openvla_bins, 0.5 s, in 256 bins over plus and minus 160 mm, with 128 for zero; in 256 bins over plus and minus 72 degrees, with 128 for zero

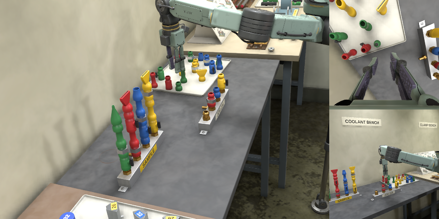R 43 -170 1479, 13 86 50, 69 29 -67, 32. Base. Camera 717, -12 -86 -50

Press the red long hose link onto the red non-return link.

65 119 193 126 113 119 68 128 128 128
